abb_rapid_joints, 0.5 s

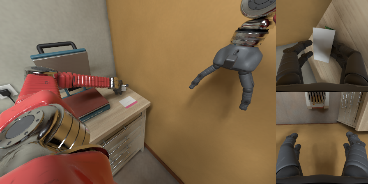R joints 102 -3 -66 73 93 -115 -12, 464 85 1227, 0 0 -100, 0 100 0, 126, tips 18 -74 147, 18 74 147, -18 74 147, -18 -74 147. L joints 107 95 -128 102 28 -50 88, 454 716 948, 51 57 -64, -43 -48 -77, 52, tips 19 34 146, 18 -34 147, -18 -34 147, -18 34 147. Torso joints 479. Camera 84 65 1420, 55 60 -58, 74 -67 0
T_ROB_R: MoveAbsJ [102.4,-2.8,-66.0,72.5,93.4,-115.3,-11.6], vmax, fine, tool0;
T_ROB_R: g_MoveTo 126.1;
T_ROB_R: Set_thumb [18.4,-73.8,146.7];
T_ROB_R: Set_index [18.4,73.7,146.7];
T_ROB_R: Set_middle [-18.4,73.7,146.7];
T_ROB_R: Set_ring [-18.4,-73.7,146.7];
T_ROB_L: MoveAbsJ [106.8,94.6,-127.8,101.7,27.8,-50.5,87.7], vmax, fine, tool0;
T_ROB_L: g_MoveTo 52.5;
T_ROB_L: Set_thumb [18.6,34.3,146.3];
T_ROB_L: Set_index [18.4,-34.2,146.7];
T_ROB_L: Set_middle [-18.4,-34.4,146.6];
T_ROB_L: Set_ring [-18.4,33.8,146.6];
Set_torso [479.3];

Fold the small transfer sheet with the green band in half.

T_ROB_L: MoveAbsJ [107.0,94.5,-127.1,101.0,29.0,-50.4,86.3], vmax, fine, tool0;
T_ROB_L: g_MoveTo 53.3;
T_ROB_L: Set_thumb [18.6,34.2,146.2];
T_ROB_L: Set_index [18.4,-35.3,146.4];
T_ROB_L: Set_middle [-18.4,-34.2,146.8];
T_ROB_L: Set_ring [-18.4,35.1,146.5];
